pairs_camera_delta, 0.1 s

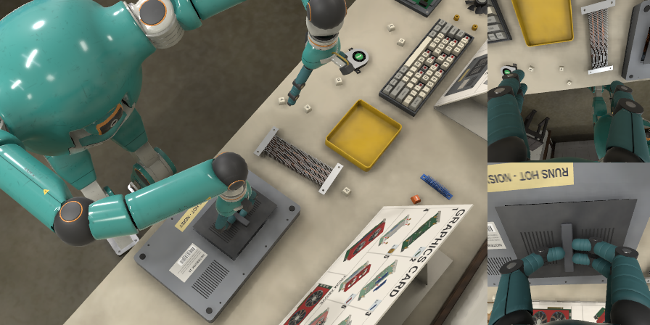R -18 121 1365, 4 45 89, 62 -71 33, 8, tips 0 -14 129, 12 12 130, -12 12 130. L 162 -181 1332, 3 44 90, -76 59 -26, 126, tips 0 75 145, 12 -74 147, -12 -74 147. Base. Camera 2123, -3 -44 -90

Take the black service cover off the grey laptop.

R: position x=-6 y=-5 z=-25 rotation rx=+0.0 ry=+0.0 rz=+0.0 grip=-8 thumb thumb_x=+0 thumb_y=+18 thumb_z=-13 index index_x=+0 index_y=-16 index_z=-10 middle middle_x=+0 middle_y=-17 middle_z=-10 | L: position x=+0 y=+0 z=+0
